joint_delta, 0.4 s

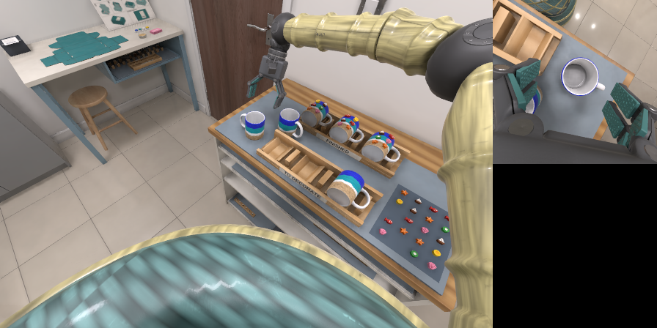R joints 108 -10 66 62 140 83 59, 708 321 978, -37 6 -93, 0 100 7, 100. Torso joints 599. Base. Camera 114 38 1440, 52 31 -80, 52 -86 0

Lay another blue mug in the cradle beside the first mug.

R473488494478458468626500 B500500500
